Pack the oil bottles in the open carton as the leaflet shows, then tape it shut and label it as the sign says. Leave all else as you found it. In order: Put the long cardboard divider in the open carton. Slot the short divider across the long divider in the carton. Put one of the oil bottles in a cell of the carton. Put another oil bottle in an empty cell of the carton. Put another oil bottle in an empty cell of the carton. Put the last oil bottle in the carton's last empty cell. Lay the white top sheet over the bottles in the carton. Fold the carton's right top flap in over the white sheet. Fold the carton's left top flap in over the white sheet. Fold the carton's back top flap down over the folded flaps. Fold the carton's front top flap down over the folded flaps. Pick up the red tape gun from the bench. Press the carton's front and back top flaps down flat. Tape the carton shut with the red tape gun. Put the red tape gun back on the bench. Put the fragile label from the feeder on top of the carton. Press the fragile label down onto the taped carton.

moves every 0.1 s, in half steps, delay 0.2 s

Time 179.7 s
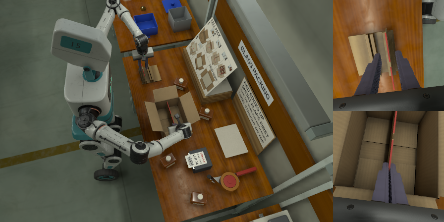C561 R524884433485583554596500527002e477800357 L473871530500600500404500473030e429793589

L501532502
L501560502
L500570500
L500562500e513530500
L500536500e507524500
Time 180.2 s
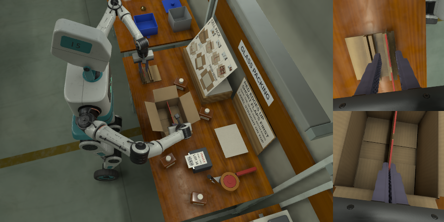C561 R524884433485583554596500527002e477800357 L473882530500600500404500473030e431797589

L500512500
hold
L500500500500500500470
hold
hold
hold
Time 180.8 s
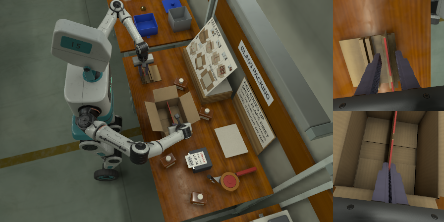C561 R524884433485583554596500527002e477800356 L473886530500600500404500473030e432800589

hold
hold
hold
hold
L501458502
L503418498500504500500
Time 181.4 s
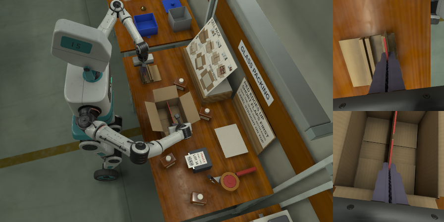C561 R524884433485583554596500527002e477800356 L473885530500600500404500473002e432800589

L507404482501516504500
L515408466503528508500
L525418446502534509500e562438456
L530430430500536507500
L534440422500536507500
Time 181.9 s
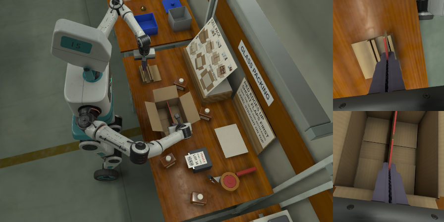C561 R524884433485583554596500527002e477800357 L476863523496600501401496491002e438789584

L535448421498536507500
L536452418496536505500
L534456416498536504500
L538460414497536502500e554474422
L538464411496536501500e547478419
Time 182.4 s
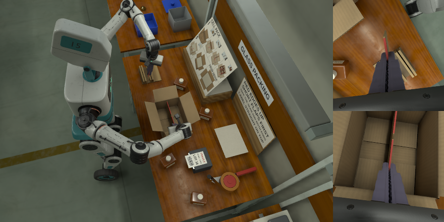C561 R524884433485583554596500527002e477800357 L487847498490599503405490529002e457778565

L540472410494538499500e544488419
L540480410494538499500e543496417
L543492407496536498500e539504415
L544502406495536496500e535510411
L547512407494536495500
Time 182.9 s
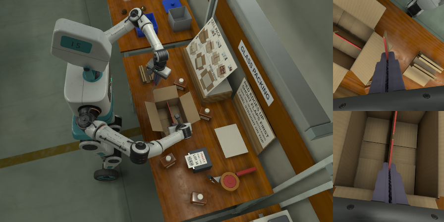C561 R524884433485583554596500527002e477800357 L497841475491600503419491558002e470775541

L548522408495534494500
L548532411496534491500
L546540415496534491500
L540550430496532491500
L533554450496526491500
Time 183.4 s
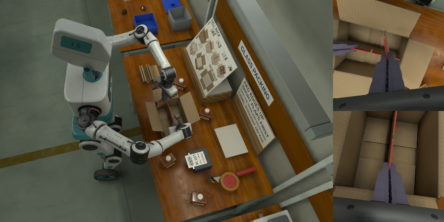C561 R524884433485583554596500527002e477800357 L509848450496600501443496582002e477783516

L519536476498514494500
hold
L501502502499500498500
L501500502
L501502502502500499500
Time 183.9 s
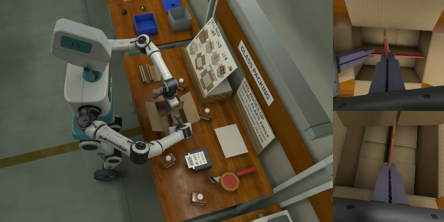C561 R524884433485583554596500527002e477800357 L513855443500600500454500589002e478787510

L504516502504500492500
L504530502506500485500
L502536503506502488500
L500534503502506496500
L500528503500516500500
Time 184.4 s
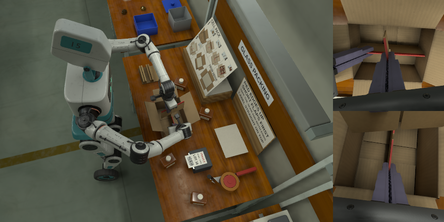C561 R524884433485583554596500527002e477800357 L514862444508600504455500589002e478788510

L499524506500526500500
L498528504498528504500e504508512
L500526503498522504500e504510509
L499530498498514507500
L500536497
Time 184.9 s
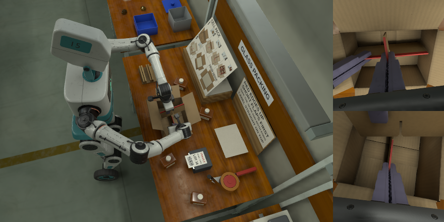C561 R524884433485583554596500527002e477800357 L514866445511599504470500595002e479789512

L500546497
L500558500
L500582500
L500600500
L500590500
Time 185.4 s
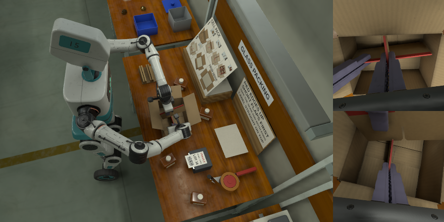C561 R523884433485583554596500527002e477800357 L514873445510599503471500596003e480793512

L498580501
L493558500
hold
L492536499
hold
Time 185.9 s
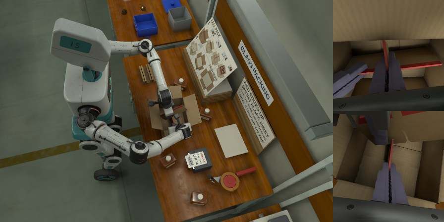C561 R524884433485583554596500527002e477800356 L515882445510599502472501596002e481798511

R501502502500500500518 L492536499501502504518
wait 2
R503502500
L499520498
hold
R498500501 L498496501
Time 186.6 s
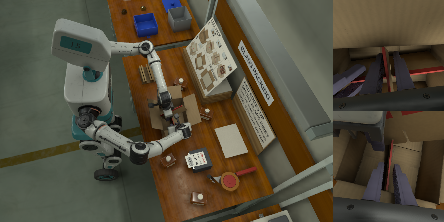C561 R524885433485583554596500527020e477800356 L514887445509600503473499596020e481801511

hold
hold
R500500500
hold
R502500499
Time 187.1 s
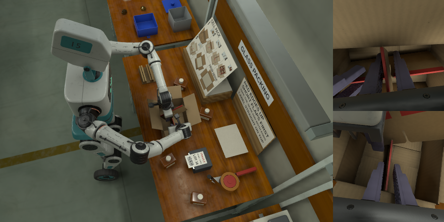C561 R524885433485583554596500527020e477800356 L513887445509600503473500596020e481800511

hold
R500500500500500500480 L502492499501500492500
L504474499504500479500
L506458501508498471500
L507452500510498467500
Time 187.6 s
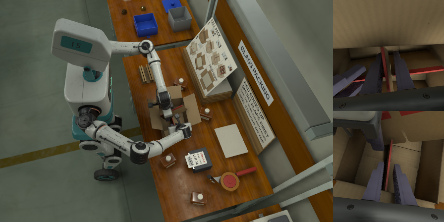C561 R524884433485583554596500527020e477800356 L514883445519598505473500596020e481797511

L507454500512500466500
L507458502510500467500
R500502500 L504468502507498477500
L503486500503498490500
hold
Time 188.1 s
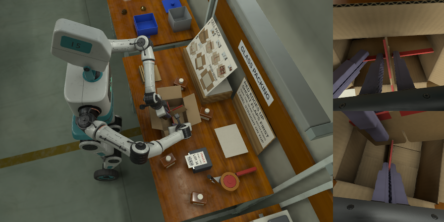C561 R524884433485583554596500527002e477800356 L516872445544589513472500596020e477785506

hold
L500500500500500500480
hold
hold
hold
hold
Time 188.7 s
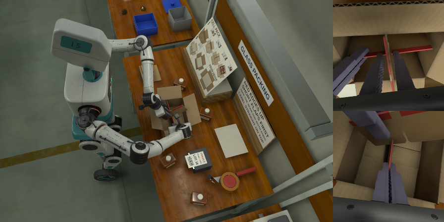C561 R524884433485583554596500527002e477800356 L516872445544589513471500596016e477784506

hold
L500492500498500507500
L497474500494500519500
L494460499492500529500
L496460498490500533500
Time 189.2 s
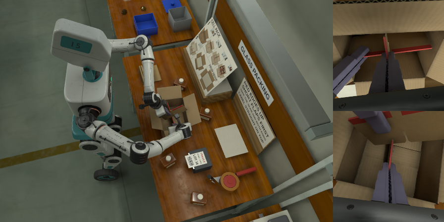C561 R524884433485583554596500527002e477800356 L515869445538592512471500596002e477784508

R500502500500502500500 L500464500490498533500
R504500502501508502500 L502466499490494533500
R505500504501512502500 L502468499490490530500
R505502504500514500500 L504472499492488526500
R502502503500510500500 L504482499493490518500
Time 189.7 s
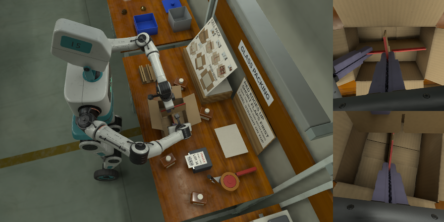C561 R525884433487583555598500522002e477799356 L515859445508600502467500595002e478787511

R502502503
L501500502
R501502502502500499500 L500500500
hold
hold
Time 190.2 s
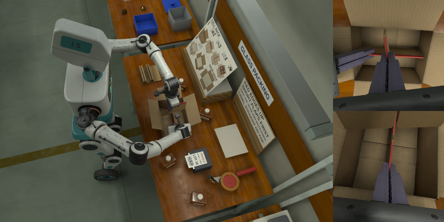C561 R525884433490583555599500517002e476799355 L515856445500600500463500593002e479788511

L503518500
L503536500
L501536502501506502500e501510502
L500528503500514500500
L498522504500522500500
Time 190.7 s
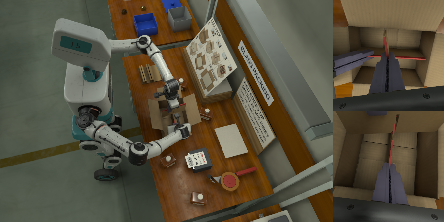C561 R525884433490583555599500517002e476799355 L516862445500600500465500594002e479791511

L498520507500526500500
L499518506500520500500
L500520503500512500500
L501524502500506500500
L501528502
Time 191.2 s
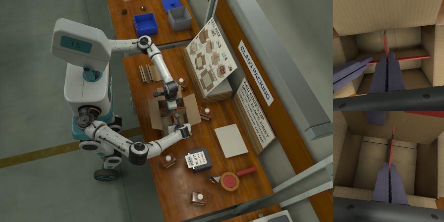C561 R525884433490583555599500517002e476799355 L515868446500600500483500598002e480793512

L500538500
L500548500
L500554500
L500552500
L500546500
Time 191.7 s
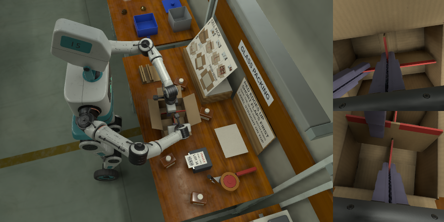C561 R525884433490583555599500517002e476799355 L515880446500600500483500599002e481799512

L500534500
L500518500
L500506500
hold
hold
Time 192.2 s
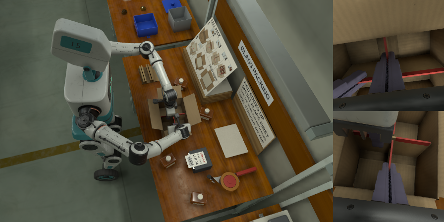C561 R525884433490583555599500517002e476799355 L515886446500600500483500599002e482803512

R501502502500500500518 L500500500500500500518
hold
hold
hold
hold
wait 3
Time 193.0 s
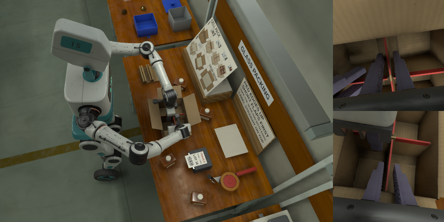C561 R525885434490583555599500517020e476799355 L515886446500600500483500599020e482803512

R503466478 L502462499
R505430456499500498536 L502424503502500499536
R502412446492498496500 L507410520501496492500
R497414442485496496500e471458479 L516420541502490483500
R488416438479494496500 L528438567503488480500
R478424431476492495500 L536454583504488482500
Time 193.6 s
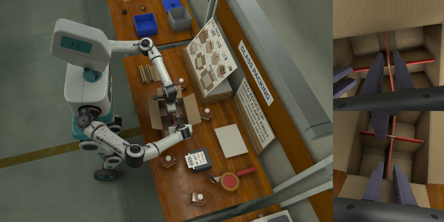C561 R526870424492585552598499518026e470791349 L517871449505600501481500598026e480792517

R473444418475492497500e462472473 L539464591502488486500e482466569
R472470403475492497500e461496465 L542466591502490489500
R477500394474494495500 L545468589501490492500
R482524393472494493500e466518465 L544472587501490494500
R482550403471492495500 L542484591500490497500
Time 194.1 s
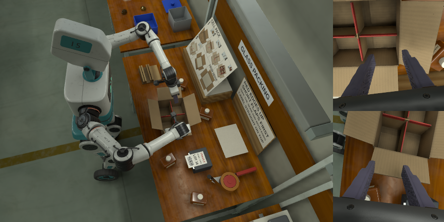C561 R520855402494595532597498525056e459785340 L527859473520598504471502596056e475784536

R483568418471492495500e481532474 L537496595500492500500
R487576440474494495500e492532483 L528516597500492503500
R492572463476496495500 L518532594499492506500
R497544482 L509548588497494510500
R499514496 L503560580498494514500
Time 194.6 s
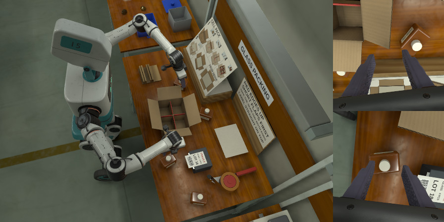C561 R515872379499600504595500531056e455793335 L537859501519598505462503592056e471787551

L502564562500494513500
L501560542500496513500
L500538520
L499512506
hold
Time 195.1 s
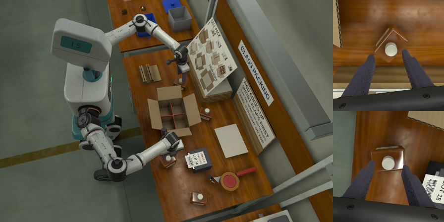C561 R515874378499600503595500531056e455793335 L537874516508600503458500591056e471796556

hold
R500524500
R501550502
R498558501
R498548501e506528498
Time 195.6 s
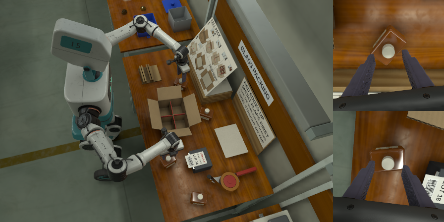C561 R515880378499600503595500531056e456795335 L537874516508600504458500591056e471796556

R500528500e503522498
Re502510499
R500500500
R498500501499500498460
R500500500499500498460
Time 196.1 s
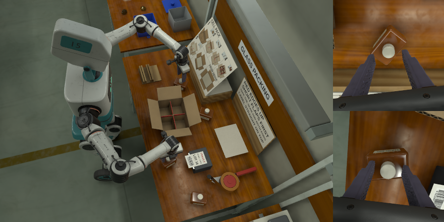C561 R515886378499600503595500531056e457799335 L537874516508600504458500591056e471796556

R500498500500500500460
R500500500500500500460
R500500500500500500471
hold
hold
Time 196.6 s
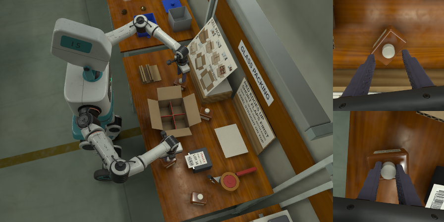C561 R515886379499600502595500531029e457799335 L537874516508600504458500591056e471796556

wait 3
R502460499
R502420499500498500500
R502396503499492496500
R505390506494484492500e490464503
R512390513493476490500e498458511
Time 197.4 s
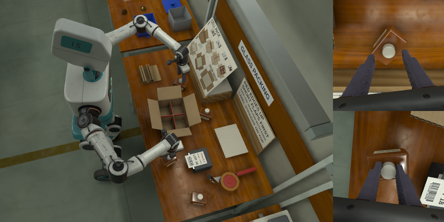C561 R515872378500600502594499534029e454795334 L537874516508600504458500591056e471796556

R519396526493472490500e510460520
R524406542492470493500e523456533
R528416557494468495500e534454545
R526430573495468496500e540458553
R520446586495470496500e542464559
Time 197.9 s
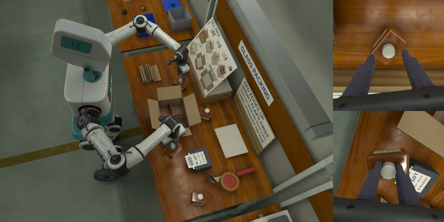C561 R521846387508600496582496558029e459784341 L537874516508600504458500591056e471796556

R506462594494470499500e539468561
R492474602496468501500e535474559
R483488603498466501500e532480559
R476500604500466503500e531486557
R475508602499468506500e532492561
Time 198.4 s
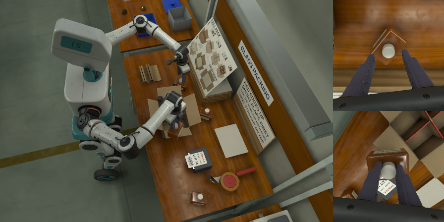C561 R520837416509599495558499582029e469775358 L537874516508600504458500591056e471796556

R475514602499468506500e532496566
R476520601502466506500e532502566
R476526601503466508500e531508567
R478534597503466508500
R482540592503466508500
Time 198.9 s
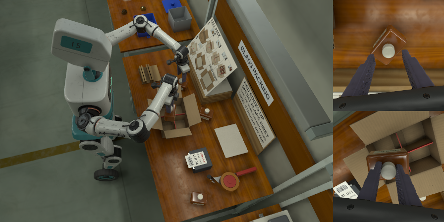C561 R514842442504600497532501595029e478775376 L537874516508600504458500591056e471796556

R486550574504470509500
R489552551503476508500
R494534525502486503500
hold
hold
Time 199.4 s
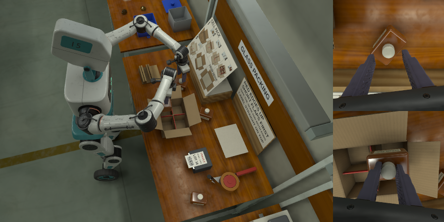C561 R510854459498600500507501600029e484783390 L537874516508600504458500591056e471796556

R499496498500500500500
hold
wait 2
R500496497
hold
hold
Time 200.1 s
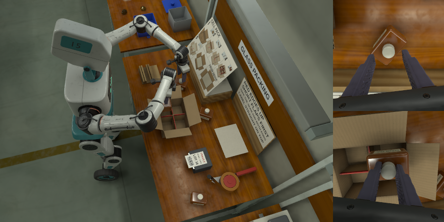C561 R510854459498600500507500600029e484783389 L537874516508600504458500591056e471796556

hold
R498532501501500502500
R498568501502502503500
R499584498e510534497
R500580500e510532503 L500504500
R498574501e509534506 L501524502
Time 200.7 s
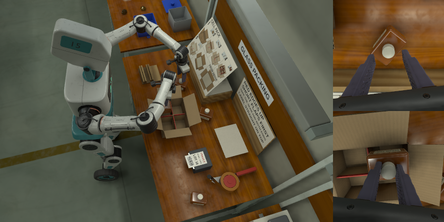C561 R510864459496600501508499600029e486789389 L537874516508600504458500591056e471796556

R498568501e509532508 L504546502
R500554500 L504554502
R500536500 L503548500
R499516498 L503528500
hold
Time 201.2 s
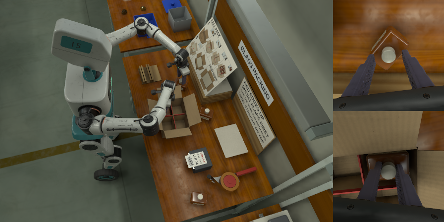C561 R510883459496600501508499600029e488797390 L538884516508600504458500591056e472802555

L500500500
R500500500500500500510 L498500501500500500460
L498500501500500500460
L500500500500500500460
hold
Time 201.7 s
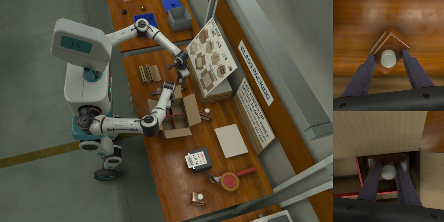C561 R510884459497600501508499600029e488797390 L538886516508600504458500591056e472802555

L500500500500500500463
hold
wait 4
R500462500 L499462498500502500500
R504424499500498500500 L499424498503506500500e491460502
R515412496500496497500 L501398492506518498500e494446492
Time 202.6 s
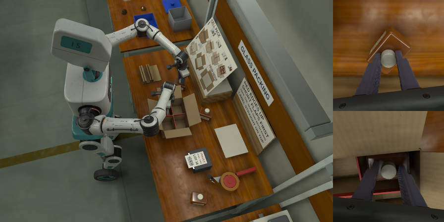C561 R510884459496600501508499600039e488796390 L538886517507600504458500591029e472801555

R528426491501494494500 L501396484509528498500e496450485
R558450481501490492500 L505398476507532500500e500454477
R587472472503486490500 L506402468506532501500e503456468
R597480466503486488500 L506408455506532501500
R597478466504486485500 L505414446506532501500
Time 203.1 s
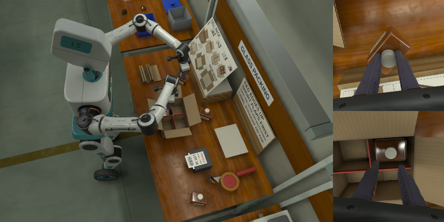C561 R523864455502600502500498600039e486789388 L539857512509599508482494598029e471788550

R597472466504486482500 L498422434503532500500
R597470469506486481500 L495436424501532502500
R599480472506484478500 L486460412501532502500
R602492473506484478500 L479484406501532502500
R593504477506486478500 L476508405497534502500
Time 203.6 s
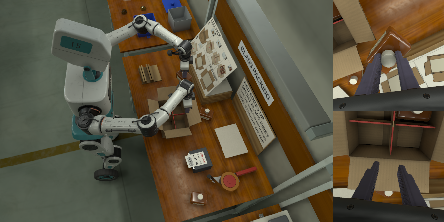C561 R547858448515599508487494599039e487792386 L538839495510599508510491599029e474781535

R576510485506488478500 L477524407495534504500
R544508492504492485500 L478538411492534503500
R513502498 L481548422492534503500
L487554442492530503500e510524483
L492552463491524502500
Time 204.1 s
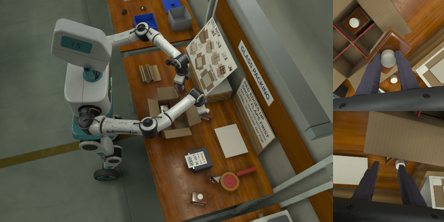C561 R566859443529595514475493597039e488796386 L532845469509600501542496591029e478786525

L495530484494514502500
L499508498
hold
hold
L502532499
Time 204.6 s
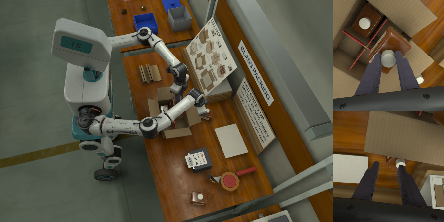C561 R566859443530594514475493597039e488796386 L531854462507600495555501583029e479789524

L502566499503500500500
L500582500
L500578500
L500576503
L500568500
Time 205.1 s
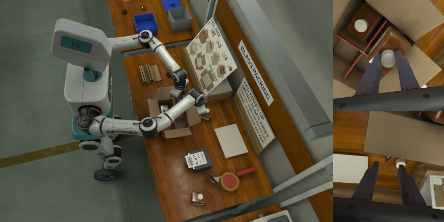C561 R566859443530594514475493597039e488796386 L531869462506600496555499583029e481797524

L500552500
L500536500500500500510
L500518500
hold
hold
